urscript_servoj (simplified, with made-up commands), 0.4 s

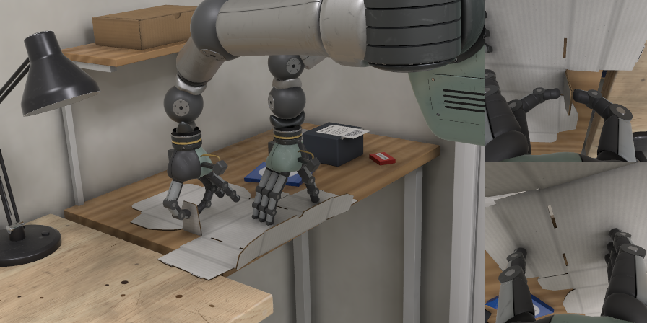R joints 89 21 -119 82 -60 1 73, 564 -140 18, 2 0 -100, 18 98 0, 126, tips 0 -75 145, 23 74 146, 0 74 146, -23 74 147. L joints 88 -4 -125 42 -64 23 50, 655 59 44, -1 1 -100, 4 100 1, 17, tips 0 18 129, 23 -102 129, 0 -16 131, -23 -102 129. Torso joints 872. Base. Camera -353 1012 616, 64 -70 -32, -75 -66 -6
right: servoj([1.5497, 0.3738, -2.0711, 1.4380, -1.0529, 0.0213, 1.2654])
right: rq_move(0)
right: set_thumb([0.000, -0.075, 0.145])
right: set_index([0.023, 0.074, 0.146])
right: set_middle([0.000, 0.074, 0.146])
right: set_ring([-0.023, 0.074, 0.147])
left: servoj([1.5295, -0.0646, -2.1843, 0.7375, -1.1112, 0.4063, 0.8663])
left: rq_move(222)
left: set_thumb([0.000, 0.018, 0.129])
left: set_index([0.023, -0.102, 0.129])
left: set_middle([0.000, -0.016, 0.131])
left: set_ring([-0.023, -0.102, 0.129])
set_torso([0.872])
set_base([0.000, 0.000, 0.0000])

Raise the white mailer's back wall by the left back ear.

right: servoj([1.5392, 0.3509, -2.0867, 1.4220, -1.0631, 0.0146, 1.2610])
right: rq_move(19)
right: set_thumb([0.000, -0.072, 0.147])
right: set_index([0.023, 0.058, 0.151])
right: set_middle([0.000, 0.072, 0.147])
left: servoj([1.5285, -0.0688, -2.1877, 0.7291, -1.1117, 0.4118, 0.8635])
left: rq_move(247)
left: set_thumb([0.000, 0.013, 0.129])
left: set_middle([0.000, -0.008, 0.131])
